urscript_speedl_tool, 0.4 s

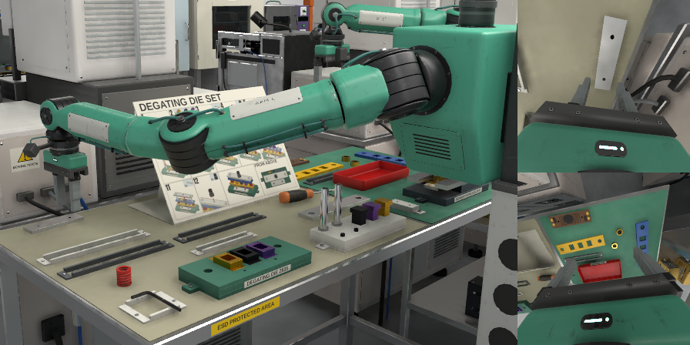R 223 278 2001, 1 100 -1, 72 0 69, 110. L -432 478 1446, 1 100 0, -74 1 68, 50. Base. Camera 522, 0 27 96, 100 -1 0

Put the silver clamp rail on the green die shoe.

speedl(in_tool([0.000, 0.000, 0.000, 0.00, 0.00, 0.00]), a=5) # right
rq_move(0) # right
speedl(in_tool([0.009, 0.004, 0.065, 0.00, 0.00, 0.00]), a=5) # left
rq_move(140) # left
set_base([0.000, 0.000, 0.000])
